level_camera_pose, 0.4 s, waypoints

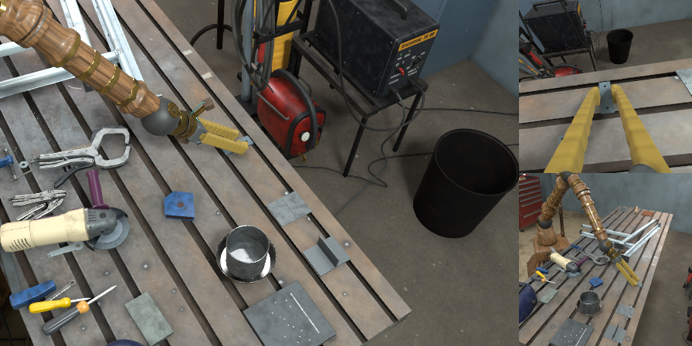R 38 1221 1053, 60 69 39, 55 0 -84, 30. Camera 1247, 7 79 61, 100 -9 0
R509805513560569539555500416030

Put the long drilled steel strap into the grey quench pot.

R503806509560569539555500416028
